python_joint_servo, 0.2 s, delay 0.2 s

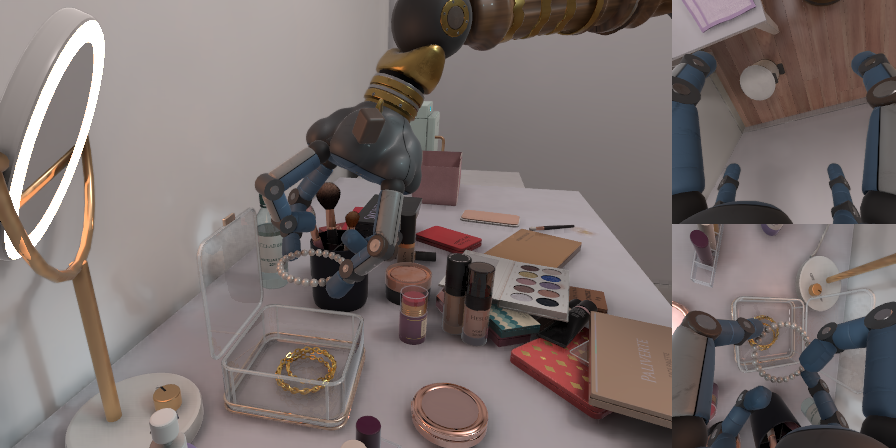R joints 69 83 -97 91 82 -53 81, 805 -465 153, 46 20 -87, 51 -85 8, 73, tips 0 -47 179, 34 0 132, 0 45 180, -34 0 132. L joints -42 107 80 118 -107 -92 -70, 569 368 398, 4 -3 -100, -99 -13 -4, 195, tips 0 110 179, 110 0 179, 0 -110 179, -110 0 179. Torso joints 333. Camera 799 -27 355, -4 -94 -34, -100 5 -1
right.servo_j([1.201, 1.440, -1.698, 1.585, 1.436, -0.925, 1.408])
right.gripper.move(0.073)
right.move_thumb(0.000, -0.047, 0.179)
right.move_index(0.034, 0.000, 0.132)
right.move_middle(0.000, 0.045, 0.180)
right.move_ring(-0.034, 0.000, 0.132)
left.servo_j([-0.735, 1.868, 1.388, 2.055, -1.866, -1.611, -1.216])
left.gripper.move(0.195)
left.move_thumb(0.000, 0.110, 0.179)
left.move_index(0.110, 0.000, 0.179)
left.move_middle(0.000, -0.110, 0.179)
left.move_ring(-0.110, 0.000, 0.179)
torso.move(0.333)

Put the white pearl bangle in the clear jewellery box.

right.servo_j([1.205, 1.388, -1.678, 1.567, 1.454, -0.890, 1.433])
right.gripper.move(0.058)
right.move_thumb(0.000, -0.043, 0.178)
right.move_middle(0.000, 0.039, 0.178)
